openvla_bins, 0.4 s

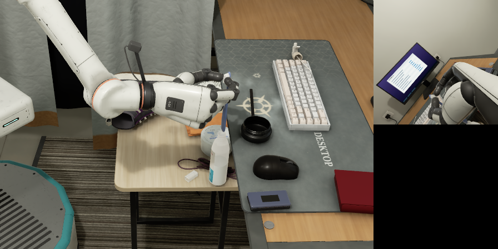R 95 -107 1360, 66 -34 67, 74 46 -49, 0, tips 24 51 155, 26 78 158, 9 64 90, -14 60 80, -31 60 72. Camera 1097, 4 -78 -62

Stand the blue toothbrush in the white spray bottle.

127 138 136 128 128 128 1 128 128 128 128 128 128 128 128 128 128 128 128 128 128 128
